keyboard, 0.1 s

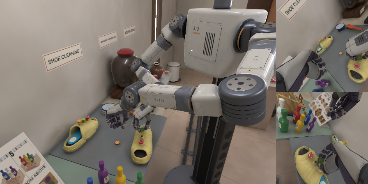R 14 590 739, 0 100 0, -95 0 -32, 19, tips 15 28 124, 21 62 126, 4 62 125, -13 56 122, -27 58 110. L -80 482 632, 0 100 0, 77 0 -64, 8, tips 15 -35 125, 21 -59 126, 4 -58 125, -13 -59 122, -27 -61 109. Base. Camera 1522, -1 45 89, 100 1 0

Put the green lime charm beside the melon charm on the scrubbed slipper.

R> f8 x15
